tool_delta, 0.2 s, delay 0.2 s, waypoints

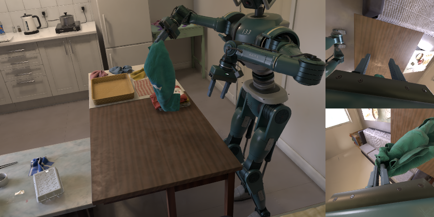R -55 386 1413, -64 52 -57, 51 84 19, 7. L 184 554 1108, -33 94 -4, -92 -34 -19, 53. Base. Camera 1656, -4 48 88, 100 9 0

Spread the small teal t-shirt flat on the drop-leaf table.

R499483498503506503499 L465507555486502527503 B500500500
